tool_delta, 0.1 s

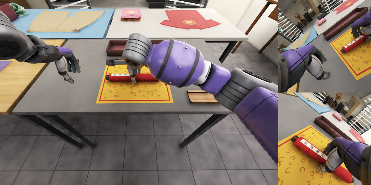R -26 367 384, 1 100 0, -6 0 100, 41, tips 15 16 124, 21 73 126, 4 73 125, -13 72 122. L -242 286 309, 0 100 0, 0 0 -100, 40, tips 15 -20 124, 21 -74 125, 4 -75 125, -12 -75 122. Base. Camera 390, 0 79 62, 100 0 0

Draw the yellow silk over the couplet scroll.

R500500489500500500501t500502500i500502500m500501500r500503500 L505501501500500500501t500500500i500499500m500500500r500500500 B500500500
